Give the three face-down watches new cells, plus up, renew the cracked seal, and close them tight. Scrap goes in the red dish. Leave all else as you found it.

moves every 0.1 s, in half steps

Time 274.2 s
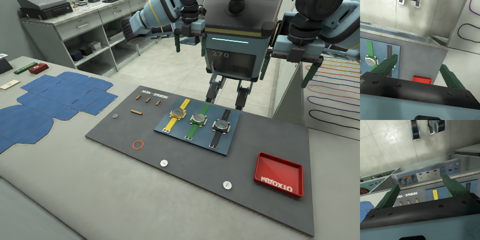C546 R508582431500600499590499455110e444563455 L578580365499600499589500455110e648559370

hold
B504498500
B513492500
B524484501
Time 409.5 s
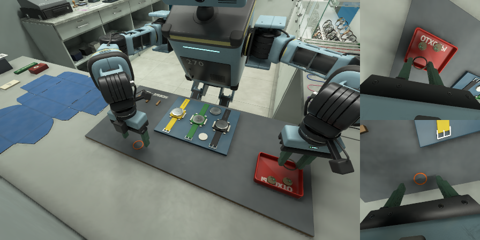C546 R457614337499600499590500456080e434564411 L571611309500600500403500524038e631572357

R502500499500500500497
hold
R500500500500500500497
hold
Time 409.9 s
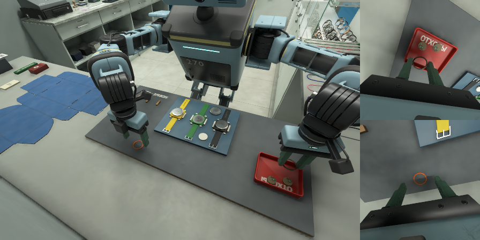C546 R457614337499600499590500456074e434564411 L571611309500600500403500524038e631572357

R500500500500500500497
hold
R500500500500500500497
hold
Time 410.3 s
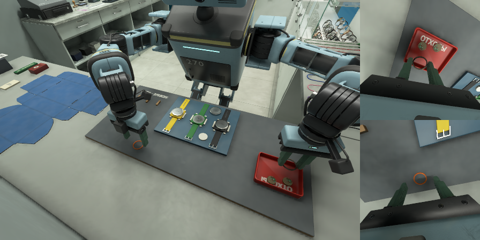C546 R457614337499600499590500456068e434564411 L571611309500600500403500524038e631572357

R500500500500500500497
hold
R500500500500500500497
hold
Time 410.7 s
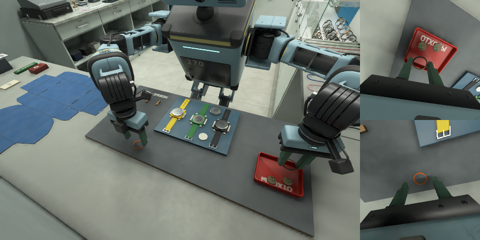C546 R457614337499600499590500456062e434564411 L571611309500600500403500524038e631572357

R500500500500500500497
hold
R500500500500500500497
hold
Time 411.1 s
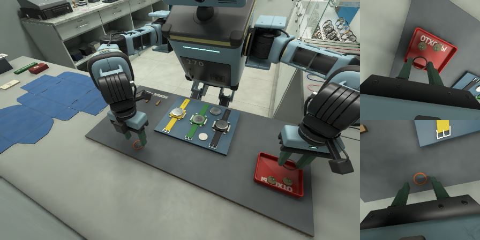C546 R457614337499600499590500456056e434564411 L571611309500600500403500524038e631572357

R500500500500500500497
hold
R500500500500500500497
hold
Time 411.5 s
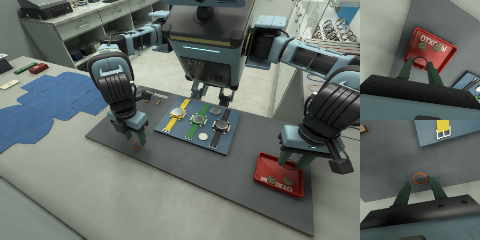C546 R457614337500600499590500456050e434564411 L571611309500600500403500524038e631572357

R500506500500500500497
R500516500
R500526500
R499526498
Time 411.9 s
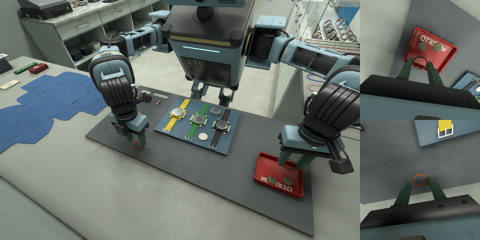C546 R457617337499600499590500456047e434566411 L571611309500600500403500524038e631572357

R500520500
R502514499
R500508500500500500497
R500506500499500498497
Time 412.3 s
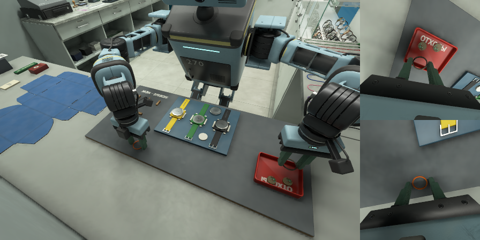C546 R457621336500600499590500456044e434568410 L571611309500600500403500524038e631572357

R500506500
R500508500
R500508500500500500497
hold
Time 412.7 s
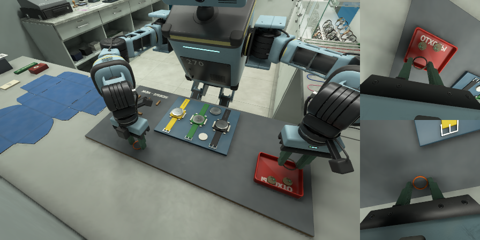C546 R457621337500600499590500456041e433568411 L571611309500600500403500524038e631572357

R502508499500500500497 L499500498500502500500
hold
R502508499500500500497
hold
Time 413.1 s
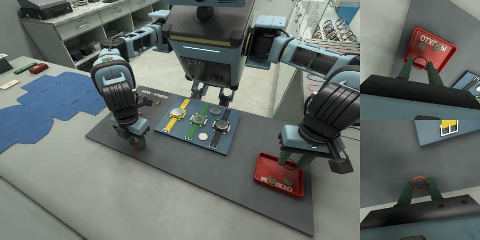C546 R457621337500600499590500456038e433568411 L571611309500600500403500525038e631572357

L500502500
R500504500 L499514498
R502498499 L498528496
R505478502 L498534496
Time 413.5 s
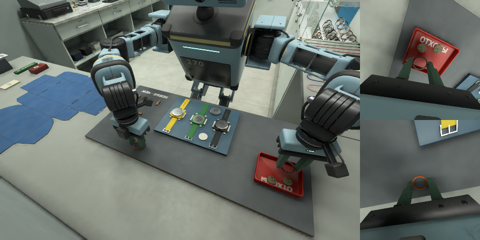C546 R457620337500600499590500456037e433568411 L571615308500600500403500525038e631573357

R513452505 L500530500
R536442517 L501522502
R563444529 L502514499
R579462538 L502508499
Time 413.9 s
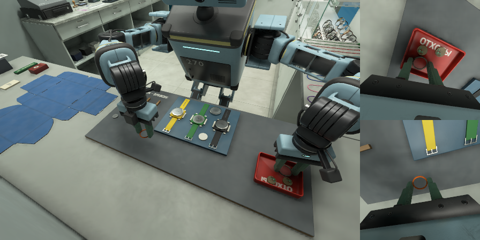C546 R467608341500600499590500456037e434562411 L571619308500600500403500525038e631575357

R590484542 L500508500500500500505
R596498546
R598498545501500497500e524488490
R598498545
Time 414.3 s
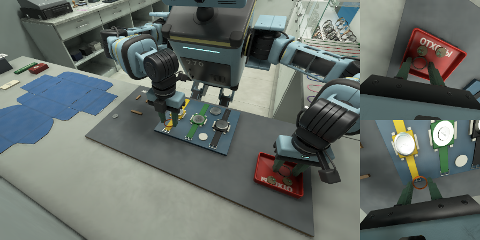C546 R489607351500600499590499456037e437559410 L571620308500600500403500525043e631575357

R598500545
R593500543 L498488501
R587500541 L500474504
R568500532 L497454508
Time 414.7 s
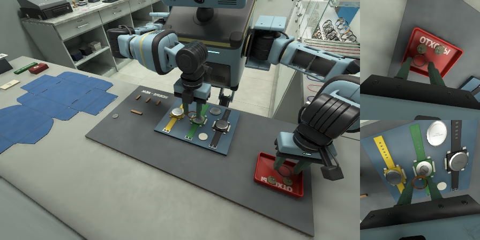C546 R509607360500600499590499456037e445558407 L571616309500600500403500525043e631575357

R546500521 L496440511500498500500e497474499
R522500510 L495444509
R506500504 L496458506500500500500
L497478503
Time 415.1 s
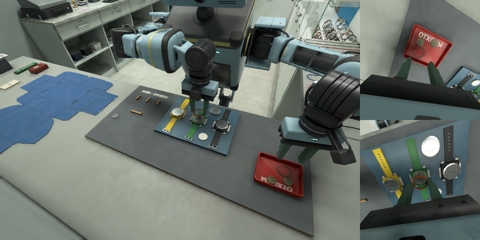C546 R513607362501600499590499456037e449557406 L570605311499600499403500525043e631570356

hold
hold
R500514500 L500500500
R499528498
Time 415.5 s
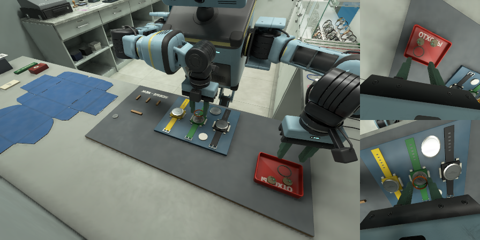C546 R513609362501600499590499456037e449558405 L570604311500600499403500525043e630570356

R499530498
R500526500
R501518502
R500510500
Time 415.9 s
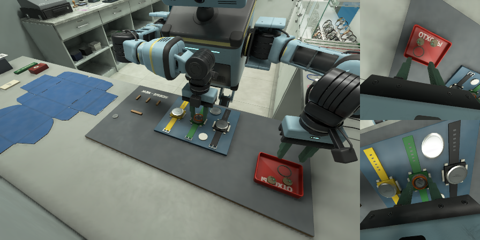C546 R513614362501600499590499456037e448561405 L570604311500600499403500525043e630570356

R500506500
R500506500500500500504
hold
R500502500
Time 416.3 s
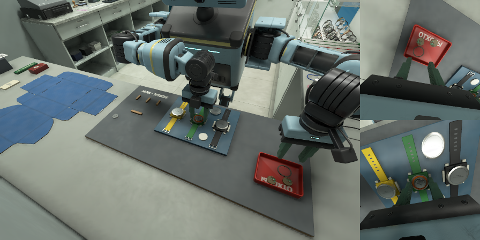C546 R513615362501600499590499456041e448561405 L570604311500600499403500525043e630570356

R502500499
hold
R498500501
R494500502
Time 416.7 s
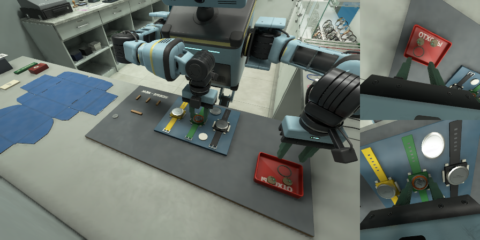C546 R513615362501600499590499456041e448561405 L570604311500600499403500525043e630570356

R498500501
R504500498500508500500
R504500498500544500500
R500500500500582500500
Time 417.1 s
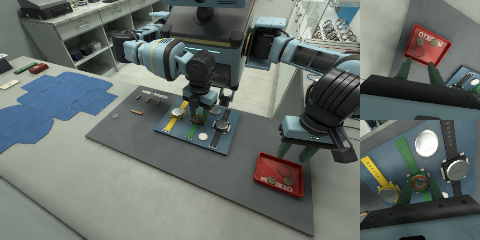C546 R513615362501600499577499437041e448561405 L570604311500600499403500525043e630570356

R498500501502598499500
R498500501502602499500e501486502
R499500498500602500500
R500500500500602500500
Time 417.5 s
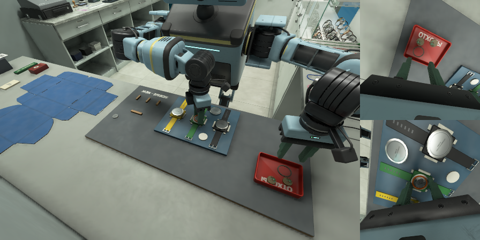C546 R513615362501600499511499401041e449558405 L570605311500600499403500525043e631569357

R501502502500602500500
R500498500500596500500e505482502
R499500498500560500500
R498500496
